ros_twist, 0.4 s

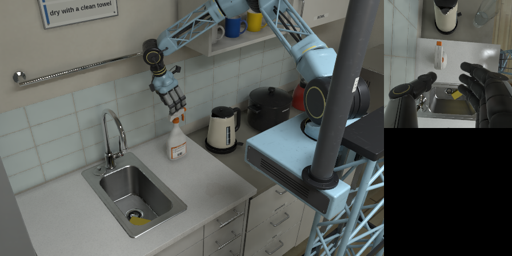R 764 97 1244, 1 -29 -96, -100 -3 0, 52, tips 0 -39 176, 30 37 178, 0 37 178, -30 37 178. Camera -418 879 2040, 67 -51 -55, -61 -80 0

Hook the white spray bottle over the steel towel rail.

twist: {linear: {x: 0.078, y: -0.051, z: -0.010}, angular: {x: -0.02, y: 0.01, z: -0.12}}
gripper: {position: 0.052}
thumb: {thumb_x: 0.000, thumb_y: 0.000, thumb_z: 0.000}
index: {index_x: 0.000, index_y: 0.000, index_z: 0.000}
middle: {middle_x: 0.000, middle_y: 0.000, middle_z: 0.000}
ring: {ring_x: 0.000, ring_y: 0.000, ring_z: 0.000}
